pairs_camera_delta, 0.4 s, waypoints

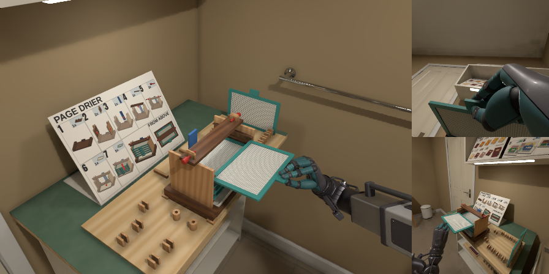R 211 107 790, -98 6 -17, 4 -84 -54, 0, tips 15 38 121, 23 54 121, 7 54 123, -8 28 64, -17 31 56. Base. Camera 695, 2 -82 -57

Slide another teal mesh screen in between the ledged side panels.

position x=-7 y=-6 z=+8 rotation rx=+0.0 ry=-0.3 rz=-0.1 grip=-1 thumb thumb_x=+3 thumb_y=+24 thumb_z=-12 index index_x=-2 index_y=-10 index_z=-4 middle middle_x=-2 middle_y=-10 middle_z=-5 ring ring_x=+0 ring_y=+0 ring_z=-1 little little_x=+1 little_y=+0 little_z=+1 | base forward=+0 left=+0 turn_left=+0.0
